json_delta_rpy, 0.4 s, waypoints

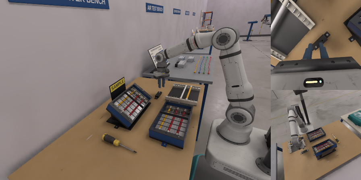R 547 -71 95, -1 1 -100, 58 81 0, 22. Base. Camera 186 752 532, 53 -71 -46, -82 -56 -8

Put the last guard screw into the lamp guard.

{"arm": {"position": {"x": 32.8, "y": -22.6, "z": -18.0}, "rotation": {"roll": 0.2, "pitch": -0.2, "yaw": 23.7}}, "base": {"forward": 0.2, "left": 0.0, "turn_left": 0.0}}
